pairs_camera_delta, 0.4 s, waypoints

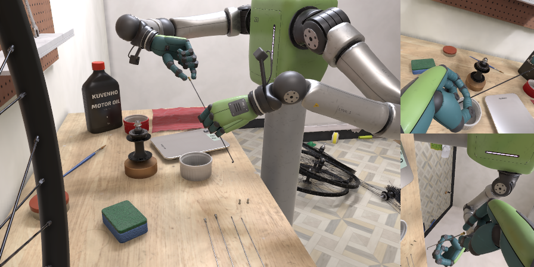R -33 -157 947, 42 79 -46, 87 -21 44, 3, tips 15 34 125, 15 61 126, 7 43 74, -10 40 66, -22 39 59. L 25 -28 878, -37 34 86, 88 -17 45, 0, tips 18 -39 106, 19 -51 108, 7 -44 68, -10 -42 60, -22 -40 54. Camera 469, 0 -92 -38

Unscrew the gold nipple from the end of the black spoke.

R: position x=-2 y=-3 z=+1 rotation rx=+22.3 ry=+43.3 rz=-25.1 grip=-1 thumb thumb_x=+0 thumb_y=+1 thumb_z=+0 index index_x=+0 index_y=+0 index_z=+0 middle middle_x=+0 middle_y=+0 middle_z=+0 ring ring_x=+0 ring_y=+0 ring_z=+0 little little_x=+0 little_y=+0 little_z=+0 | L: position x=+0 y=+1 z=+0 thumb thumb_x=+1 thumb_y=-2 thumb_z=-1 index index_x=+0 index_y=+2 index_z=-1 middle middle_x=+0 middle_y=+0 middle_z=+0 ring ring_x=+0 ring_y=+0 ring_z=+0 little little_x=+0 little_y=+0 little_z=-1
